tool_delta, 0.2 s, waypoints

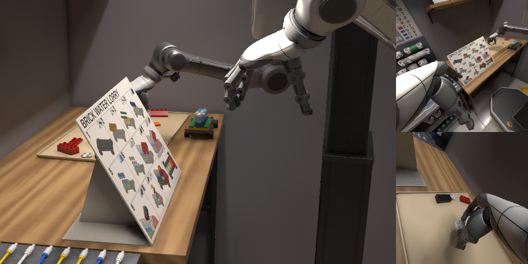R -195 498 1688, -8 100 5, -91 -5 -42, 13, tips 16 29 122, 18 69 124, 7 48 69, -11 46 61. L 129 233 929, 15 94 30, 90 0 -44, 104, tips 9 10 133, 25 -112 135, 6 -113 135, -11 -113 131. Base. Camera 578, 1 30 95, 100 -2 0

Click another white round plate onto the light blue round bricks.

R491441487501503528487t500507498i501493497m500500499r500500500 L499499500i500500500 B500500500
